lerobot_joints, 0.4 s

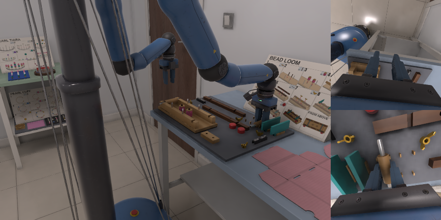R joints -4 26 58 0 -84 4, 584 -179 28, 0 0 -100, 1 100 0, 24. L joints 18 2 108 0 -110 -109, 421 327 119, 0 0 -100, 100 -1 0, 32. Torso joints 747. Base. Camera -270 -829 515, 46 80 -39, 86 -51 -2
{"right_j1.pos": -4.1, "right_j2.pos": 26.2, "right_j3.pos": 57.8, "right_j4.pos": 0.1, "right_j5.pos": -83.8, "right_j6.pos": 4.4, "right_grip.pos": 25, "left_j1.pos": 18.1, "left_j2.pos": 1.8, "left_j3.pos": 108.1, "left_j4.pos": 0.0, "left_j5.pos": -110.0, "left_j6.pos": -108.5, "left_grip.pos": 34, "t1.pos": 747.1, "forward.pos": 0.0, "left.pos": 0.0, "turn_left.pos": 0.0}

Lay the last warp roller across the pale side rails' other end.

{"right_j1.pos": -4.2, "right_j2.pos": 25.3, "right_j3.pos": 62.1, "right_j4.pos": 0.2, "right_j5.pos": -87.2, "right_j6.pos": 4.5, "right_grip.pos": 0, "left_j1.pos": 18.2, "left_j2.pos": 1.7, "left_j3.pos": 108.2, "left_j4.pos": 0.0, "left_j5.pos": -110.0, "left_j6.pos": -108.5, "left_grip.pos": 34, "t1.pos": 747.1, "forward.pos": -0.1, "left.pos": -0.1, "turn_left.pos": 0.0}
